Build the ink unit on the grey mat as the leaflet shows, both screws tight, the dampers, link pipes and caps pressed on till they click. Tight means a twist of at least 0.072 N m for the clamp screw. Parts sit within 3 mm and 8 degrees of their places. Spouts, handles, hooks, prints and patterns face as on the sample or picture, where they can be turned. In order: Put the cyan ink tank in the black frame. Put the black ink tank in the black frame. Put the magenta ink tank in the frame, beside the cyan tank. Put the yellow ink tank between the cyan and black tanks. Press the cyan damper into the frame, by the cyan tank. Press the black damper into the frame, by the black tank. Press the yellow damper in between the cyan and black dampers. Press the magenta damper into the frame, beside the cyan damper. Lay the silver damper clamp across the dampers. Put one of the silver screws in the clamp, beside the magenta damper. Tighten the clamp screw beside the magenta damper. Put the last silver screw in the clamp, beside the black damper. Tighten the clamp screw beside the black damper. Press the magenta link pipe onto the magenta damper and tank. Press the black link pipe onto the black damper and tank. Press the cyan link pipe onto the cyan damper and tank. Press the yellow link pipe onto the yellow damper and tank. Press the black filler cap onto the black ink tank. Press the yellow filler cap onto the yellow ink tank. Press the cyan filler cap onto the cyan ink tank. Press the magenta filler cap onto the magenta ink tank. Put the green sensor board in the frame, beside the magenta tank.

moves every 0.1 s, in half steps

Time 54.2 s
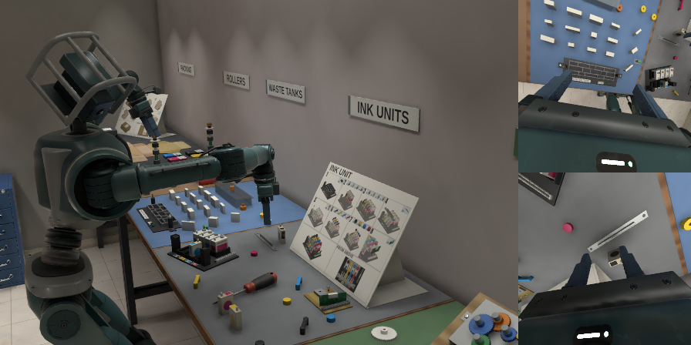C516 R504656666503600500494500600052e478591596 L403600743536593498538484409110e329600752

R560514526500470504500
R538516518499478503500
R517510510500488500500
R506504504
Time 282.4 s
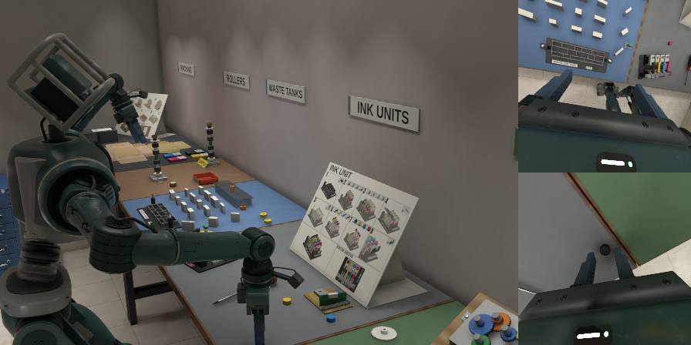C516 R496671521500600500497500400034e433598484 L395600720536593498538484409110e321600729

R498536500
R498524500
R500512500
R500504500
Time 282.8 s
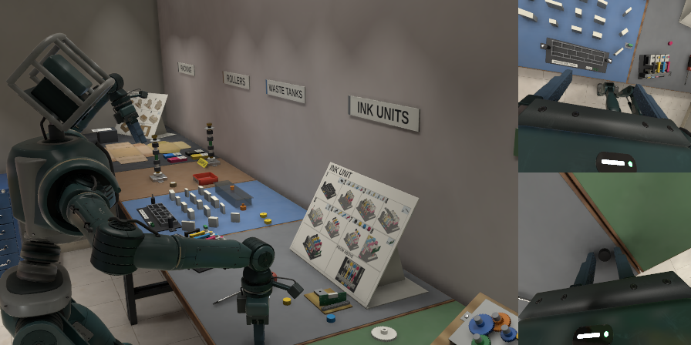C516 R496675521500600500497500400034e433599484 L395600720536593498538484409110e321600729

hold
R500500500500500498475
hold
R500500500500500500500
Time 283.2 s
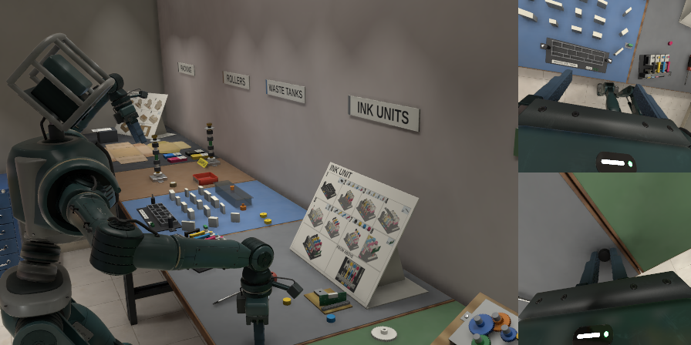C516 R496675521500600500497500400020e433599484 L395600720536593498538484409110e321600729

hold
hold
hold
R500480500
R500454502
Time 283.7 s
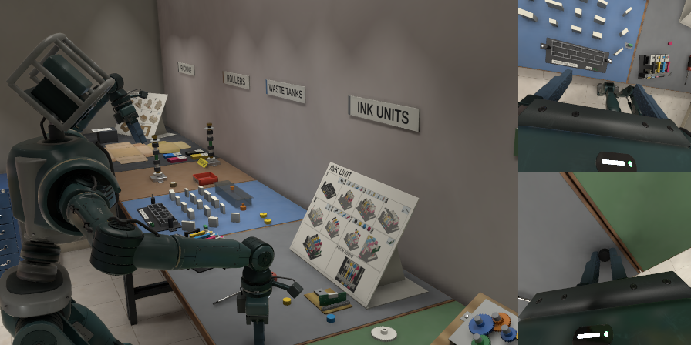C516 R496674521500600500497500400020e433599484 L395600720536593498538484409110e321600729

R497426512
R491412525500502500500
R487414549
R478428572500502502500
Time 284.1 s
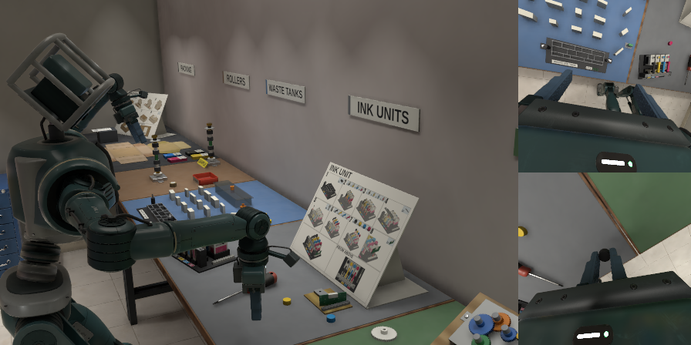C516 R494657526501600501496501400020e432597483 L395600720536593498538484409110e321600729

R472452594500502502500
R469476603e543508527 Le500500502
R469492607500502500500e553508534
R468498609e556508540
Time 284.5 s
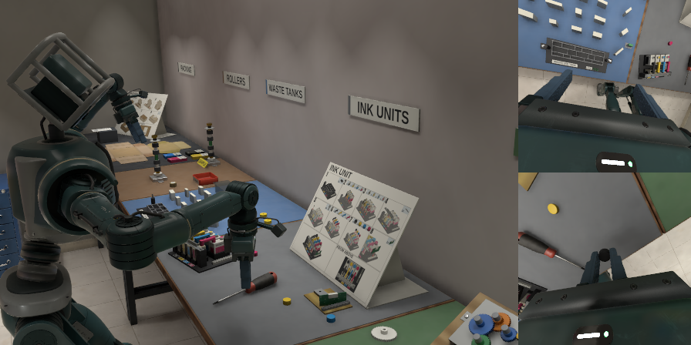C516 R488650547501600500495500400020e441599489 L395600720536593499538484409110e321600729

R466500609500502500500
R466500609
R466502609502502502500
R466502609502502502500
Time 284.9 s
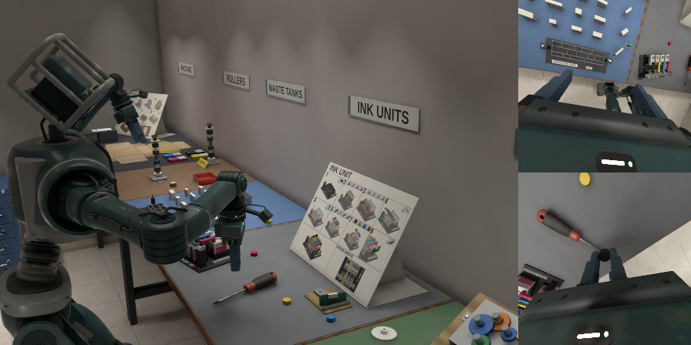C516 R481650571501600500493500400020e454602501 L395600720536593499538484409110e321600729

R468500609500502500500
R468498609500502500500
R468500609
R469500607502502500500
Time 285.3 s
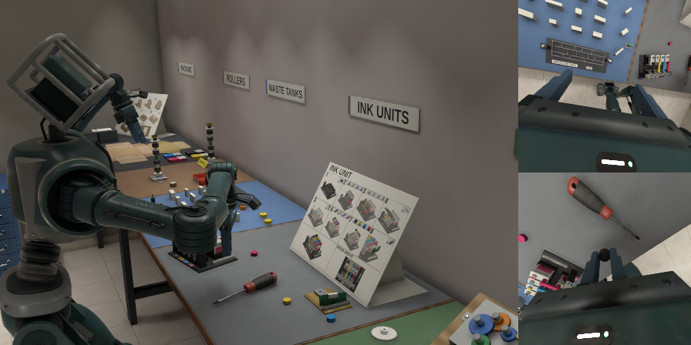C516 R474650594500600500492500400020e466605520 L395600720536593499538484409110e321600729

R467500607e535500604
R466500609500504500500
R468500609
R468500609
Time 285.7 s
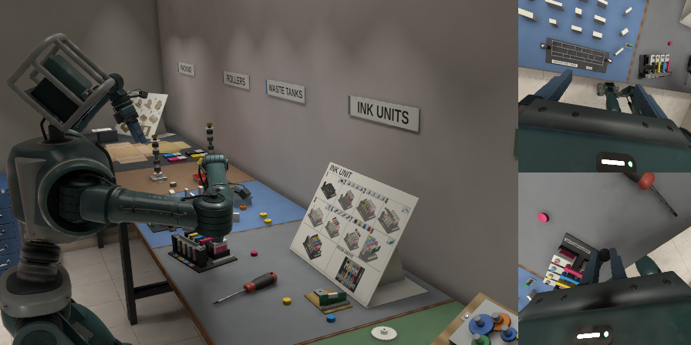C516 R467650618500600499490499401020e472605543 L395600720536593499538484409110e321600729

R468500609502502498500
R468500609
R468500609
R468502609502502500500
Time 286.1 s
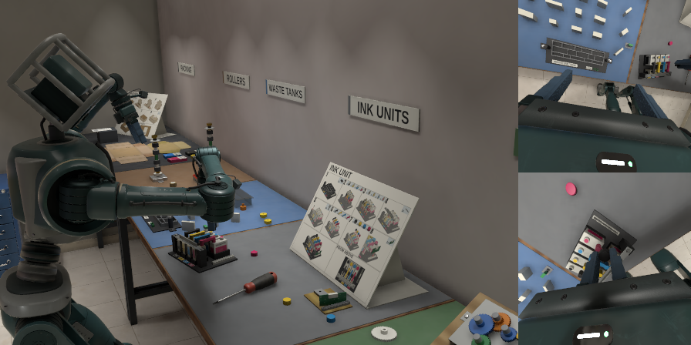C516 R460650641501600500489500401020e471605567 L395600720536593499538484409110e321600729

R469504605
R472506598
R478512576500502498500
R487516551
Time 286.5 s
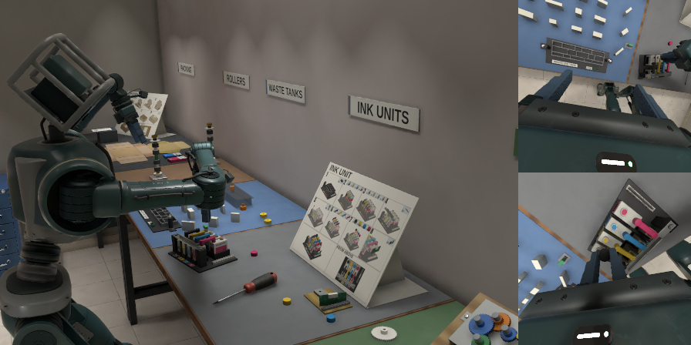C516 R454652661501600500487500401020e464604587 L395600720536593499538484409110e321600729

R494512523
hold
hold
hold
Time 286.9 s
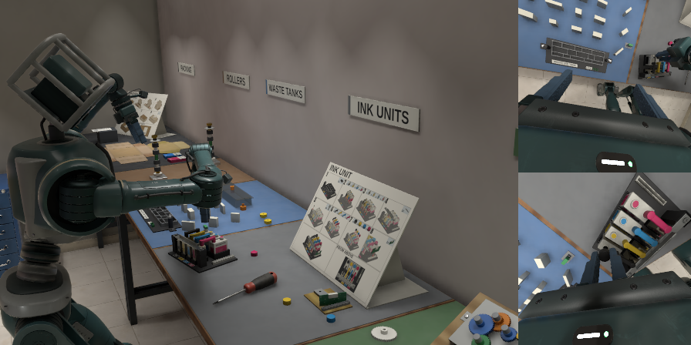C516 R453653664501600500487500401020e463605590 L395600720536593498538484409110e321600729

hold
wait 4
R500510500
R500520498
R500524498
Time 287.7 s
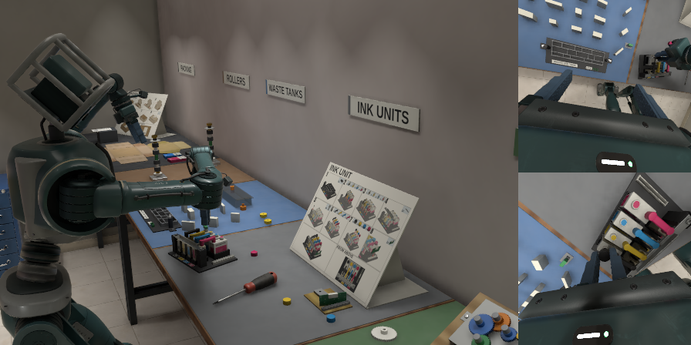C516 R453656664501600500487500401020e463606590 L395600720536593498538484409110e321600729

R500522500
R500516500
R500514500
R500512500
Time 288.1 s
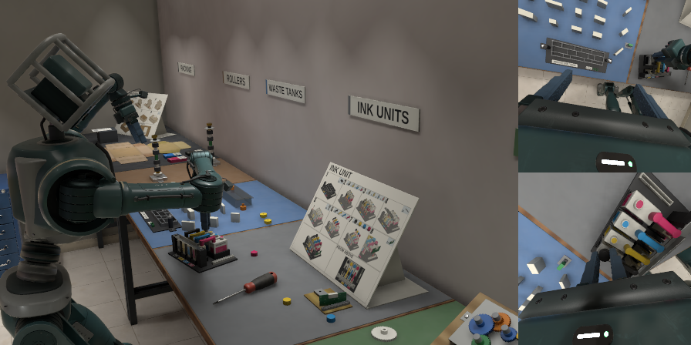C516 R453659664501600500487500401020e463608589 L395600720536593498538484409110e321600729

R500510500500500502500
R500508500
hold
hold
